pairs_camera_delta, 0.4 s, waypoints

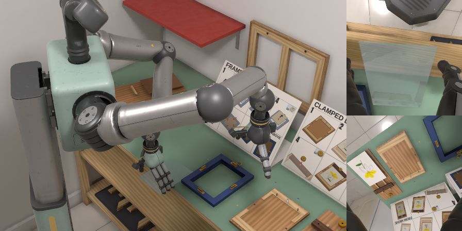R 270 138 1692, 0 80 61, -25 -59 77, 126, tips 0 -103 125, 23 101 129, 0 101 129, -23 101 129. L -82 244 2026, 1 80 60, -68 -43 59, 126, tips 0 67 145, 23 -92 137, 0 -92 137, -23 -93 137. Base. Camera 1443, -1 -80 -61

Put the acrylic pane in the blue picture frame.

R: position x=+0 y=+0 z=+0 thumb thumb_x=+0 thumb_y=+1 thumb_z=+0 index index_x=+0 index_y=+1 index_z=-1 middle middle_x=+0 middle_y=+1 middle_z=-1 ring ring_x=+0 ring_y=+1 ring_z=-1 | L: position x=+0 y=+14 z=+9 rotation rx=+0.3 ry=+0.3 rz=-0.3 thumb thumb_x=+0 thumb_y=+1 thumb_z=+0 index index_x=+0 index_y=+0 index_z=+0 middle middle_x=+0 middle_y=+0 middle_z=+0 ring ring_x=+0 ring_y=+0 ring_z=+0 | base forward=+0 left=+0 turn_left=+0.0
